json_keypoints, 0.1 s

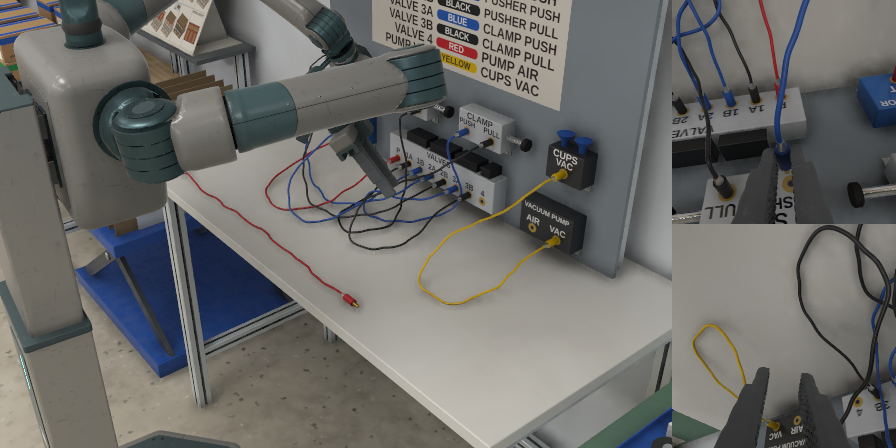R 592 -125 163, 42 -39 -82, 68 73 1, 30. L 748 145 222, 57 6 -82, -10 100 0, 14. Base. Camera -260 -1380 979, 43 75 -51, 86 -51 -3
{"right": {"points": [541.0, -78.7, 261.5, 574.8, -143.5, 163.2, 608.7, -107.4, 163.5]}, "left": {"points": [680.2, 138.8, 320.1, 746.7, 162.2, 221.6, 750.0, 128.7, 221.6]}, "base": [0.0, 0.0, 0.000]}

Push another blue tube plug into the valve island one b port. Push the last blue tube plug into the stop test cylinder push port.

{"right": {"points": [541.0, -78.6, 261.7, 574.8, -143.4, 163.4, 608.7, -107.2, 163.7]}, "left": {"points": [687.8, 140.7, 321.1, 755.0, 156.9, 222.4, 756.8, 136.6, 222.4]}, "base": [-0.1, 0.0, 0.000]}
